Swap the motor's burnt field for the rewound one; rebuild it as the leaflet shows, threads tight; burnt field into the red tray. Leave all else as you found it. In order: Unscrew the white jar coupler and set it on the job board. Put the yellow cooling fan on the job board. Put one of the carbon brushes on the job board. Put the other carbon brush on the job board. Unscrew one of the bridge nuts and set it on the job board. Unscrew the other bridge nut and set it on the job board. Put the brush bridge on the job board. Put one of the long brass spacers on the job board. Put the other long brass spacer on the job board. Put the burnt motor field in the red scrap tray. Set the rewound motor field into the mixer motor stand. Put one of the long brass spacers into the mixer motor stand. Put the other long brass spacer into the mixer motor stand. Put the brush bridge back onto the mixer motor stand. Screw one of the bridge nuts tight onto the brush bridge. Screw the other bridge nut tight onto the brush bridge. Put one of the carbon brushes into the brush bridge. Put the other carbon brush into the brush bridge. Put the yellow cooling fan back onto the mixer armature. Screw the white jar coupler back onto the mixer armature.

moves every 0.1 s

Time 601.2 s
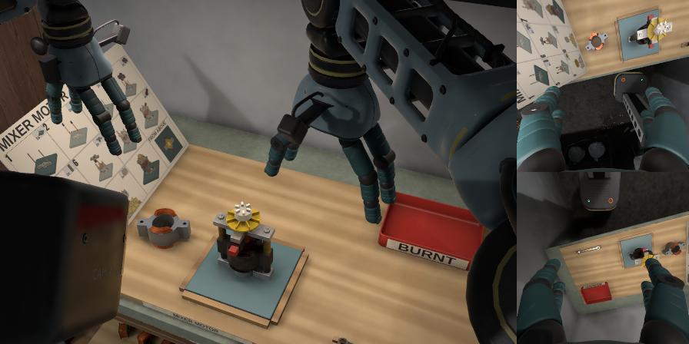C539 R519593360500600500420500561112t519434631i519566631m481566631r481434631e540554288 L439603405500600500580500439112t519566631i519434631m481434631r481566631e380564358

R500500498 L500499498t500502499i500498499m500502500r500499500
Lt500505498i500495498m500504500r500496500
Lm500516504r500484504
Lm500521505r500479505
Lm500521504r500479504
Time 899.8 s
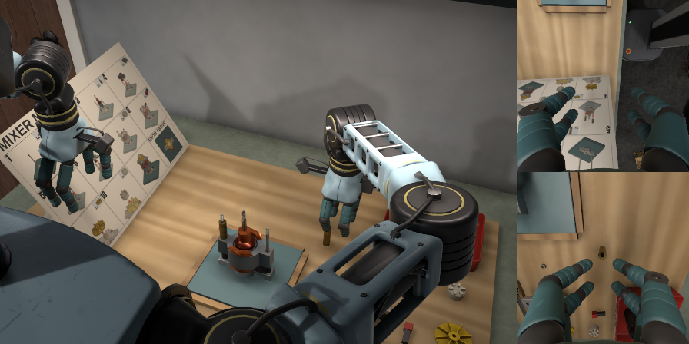C539 R537673423500600500540500592027t518479631i519521631m481521631r481479631e547604348 L422642416501600500460501408074t518545631i519455631m481455631r481545631e347591401

R499524499501500501500e495507506
R499522499e496507503
R500517499
R500510499
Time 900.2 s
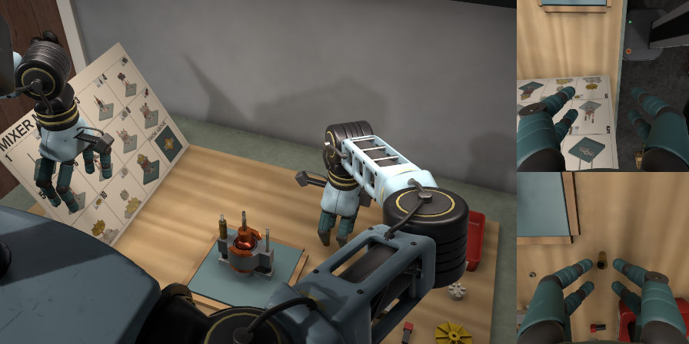C539 R537682423499600500540500592027t518479631i519521631m481521631r481479631e546606349 L422642416501600500460501408074t518545631i519455631m481455631r481545631e347591401

hold
hold
hold
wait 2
Rt500505500i500495500m500496500r500505500
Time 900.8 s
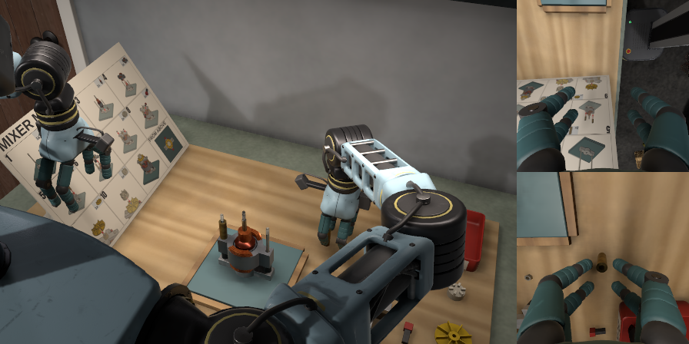C539 R537683423499600500540500592027t518479631i519521631m481521631r481479631e545607349 L422642416501600500460501408074t518545631i519455631m481455631r481545631e347591401

hold
Rt500505500i500495500
Rt500505500i500495500m500496500r500505500
Rt500505500i500495500m500496500r500505500
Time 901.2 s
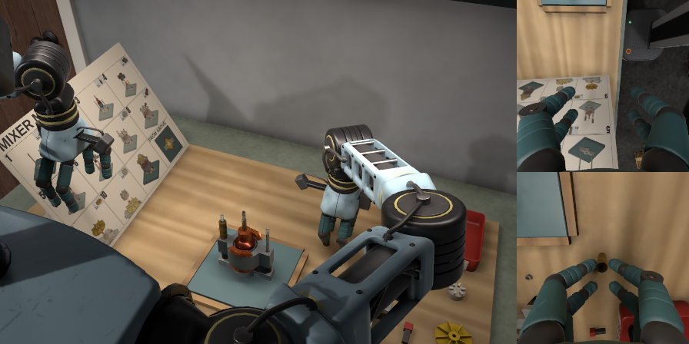C539 R537683423499600500540500592015t518484631i519516631m481517631r481484631e545607349 L422642416501600500460501408074t518545631i519455631m481455631r481545631e347591401

Rt500505500i500495500m500496500r500505500
Rt500501500i500497500m500496500r500505500
Ri500500499m500496500r500505500
Ri500500499m500496500r500505500
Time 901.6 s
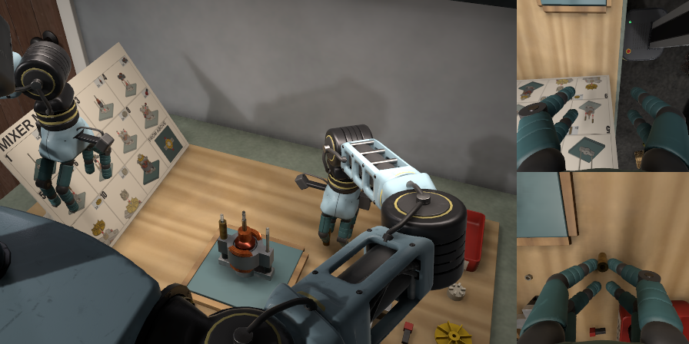C539 R537683423499600500540500592012t518486632i519514631m481511631r481491631e545607349 L422642416501600500460501408074t518545631i519455631m481455631r481545631e347591401

Rm500496500r500505500
Rm500496500r500505500
Rm500496500
Rm500496500
Rt500503499i500496499m500497499r500504498
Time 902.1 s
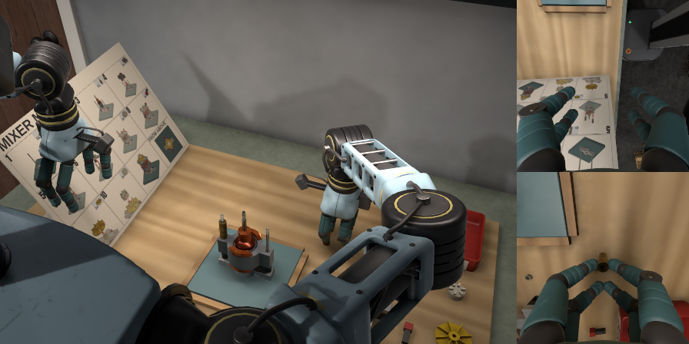C539 R537683423499600500540500592012t518487632i519515631m481508631r481494632e545607349 L422642416501600500460501408074t518545631i519455631m481455631r481545631e347591401

Rt500507497i500490496m500492496r500510495
Rt500511495i500484493m500486492r500515491
Rt500511495i500484493m500485492r500516491
R499497498t500510496
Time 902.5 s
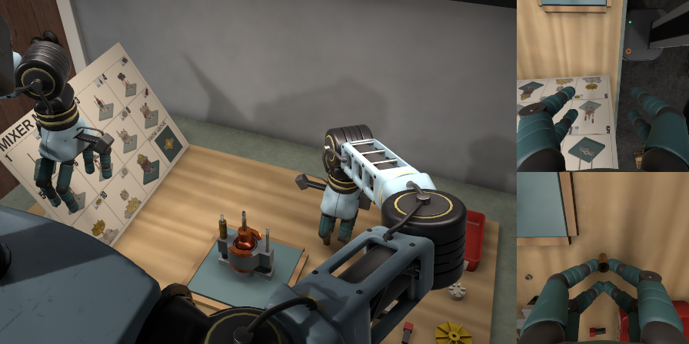C539 R537683423499600500540500592008t518489630i519513630m481507630r481496630e545607349 L422642416501600500460501408074t518545631i519455631m481455631r481545631e347591401

R499493498r500515492
R499481498
R498467497
R493449494
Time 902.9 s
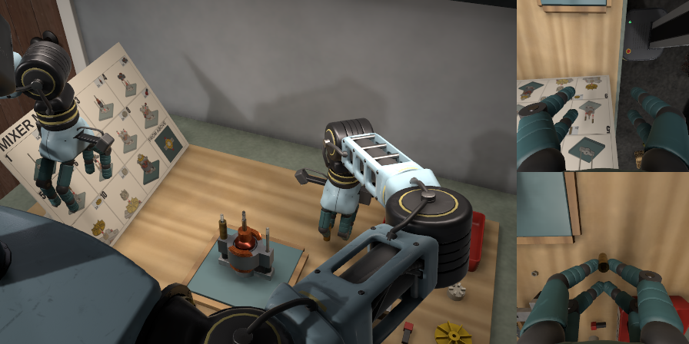C539 R537678423500600501540500592008t518489630i519513631m481507630r481496630e547604348 L422642416501600500460500408074t518545631i519455631m481455631r481545631e347591401

R487437489
R482429486
R477429482
R468437475
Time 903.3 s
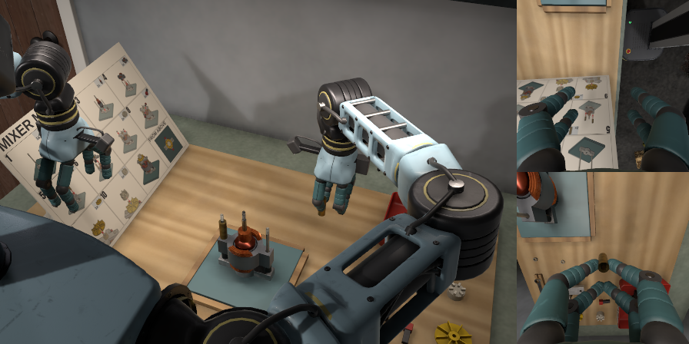C539 R532656419500600501540499592008t518489630i519513631m481507630r481496630e550595344 L422642416501600500460500408074t518545631i519455631m481455631r481545631e347591401

R459449468
R449467460
R445484457e504489491
R451500462e502494495
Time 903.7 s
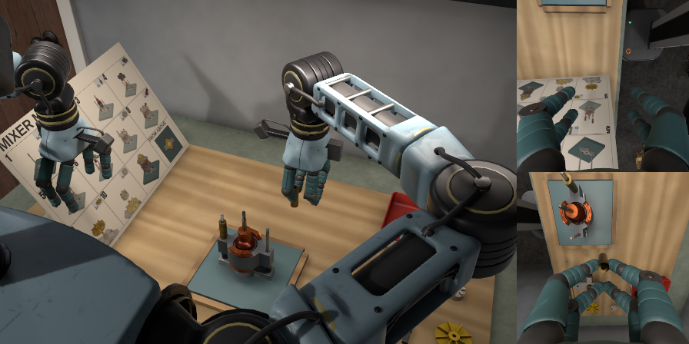C539 R516643408500600502540498592008t518489630i519513631m481507630r481496630e553589339 L422642416501600500460500408074t518545631i519455631m481455631r481545631e347591401

R462510470
R477510482
hold
hold
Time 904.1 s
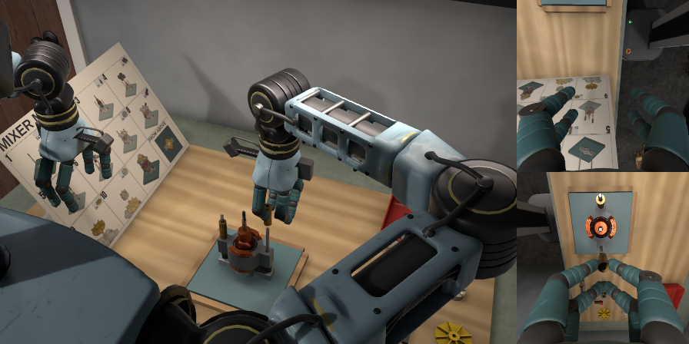C539 R507646401500600501540499591008t518489630i519513631m481507630r481496630e553589339 L422642416501600500460500408074t518545631i519455631m481455631r481545631e347591401

hold
R500500498
hold
R500501498501500501500
R500502497503500501500
